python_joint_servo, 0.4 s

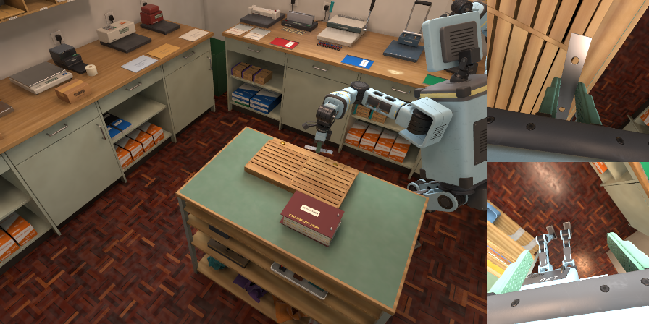R joints 163 41 -85 99 -49 115 -111, 382 -202 434, 0 0 -100, 0 -100 0, 110. L joints 118 8 86 108 -90 -94 -72, 288 616 111, -1 0 -100, 69 -72 -1, 23. Torso joints 372. Base. Camera -629 1488 1166, 65 -32 -69, -44 -90 0
right.servo_j([2.853, 0.708, -1.487, 1.721, -0.849, 2.011, -1.935])
right.gripper.move(0.110)
left.servo_j([2.059, 0.136, 1.501, 1.887, -1.572, -1.644, -1.261])
left.gripper.move(0.023)
torso.move(0.372)
base.move(0.000, 0.000, 0.000)

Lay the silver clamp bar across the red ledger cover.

right.servo_j([2.850, 0.711, -1.487, 1.725, -0.851, 2.008, -1.935])
left.servo_j([2.079, 0.355, 1.489, 1.878, -1.595, -1.650, -1.170])
left.gripper.move(0.000)
torso.move(0.373)
